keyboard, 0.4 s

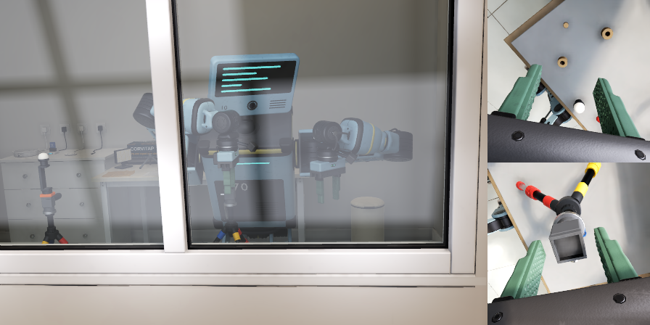R -60 361 1594, 0 100 0, -17 0 -99, 53. L 250 408 1601, 0 100 0, -81 0 -59, 56. Base. Camera 643, -1 17 98, 100 4 0

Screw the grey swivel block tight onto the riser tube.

R> r1 q2 z7
